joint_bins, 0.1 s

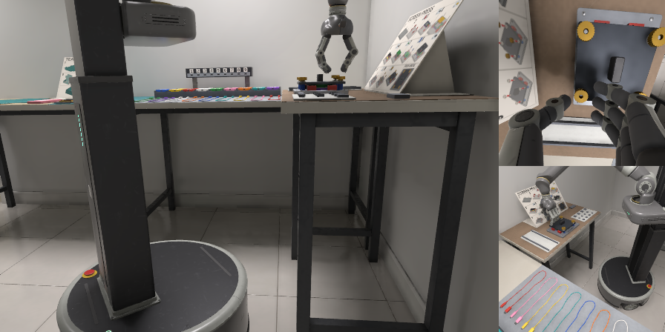R joints 25 52 28 79 -45 65 -151, 707 -83 942, 0 0 -100, -80 61 0, 38, tips 0 -32 176, 30 29 178, 0 29 178, -30 29 178. Torso joints 815. Base. Camera -258 -996 909, 52 82 -26, 84 -54 -2

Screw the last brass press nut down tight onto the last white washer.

128 130 127 129 128 125 130 64 128 128 128 128 128 128 128 128 128 128 128 128 128 128 128 128
